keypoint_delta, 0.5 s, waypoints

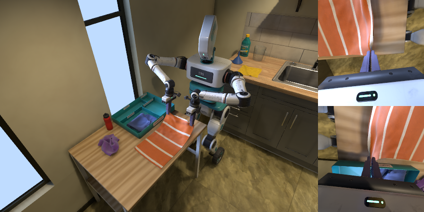R 5 1031 1218, -9 99 -10, -65 -13 -75, 6. L 179 1031 1067, -9 99 -10, 65 14 75, 4. Base. Camera 1132, -4 62 79, 100 7 0

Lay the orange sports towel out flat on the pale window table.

R509544511552490559546507553 L510544511545491553551505560 B500500500
